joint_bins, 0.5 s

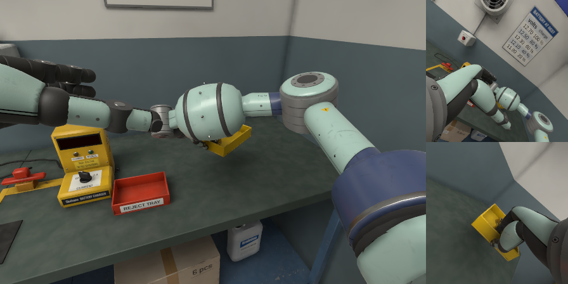R joints 103 42 -115 87 -133 106 -73, 624 -424 167, -2 -43 -90, 36 -84 40, 0, tips 16 35 124, 22 50 125, 4 49 124, -12 47 121. L joints 103 20 -58 146 -133 90 -22, 323 -98 456, 15 -95 -27, -99 -14 -6, 96, tips 15 12 123, 21 -106 124, 4 -106 125, -13 -107 122. Torso joints 405. Camera 121 -55 517, 69 -54 -48, -61 -79 1

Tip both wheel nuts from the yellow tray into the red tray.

131 101 141 150 134 127 133 0 128 128 128 128 128 128 128 128 128 128 128 128 129 128 129 128 129 128 128 255 128 128 128 128 128 128 128 128 128 128 128 128 127
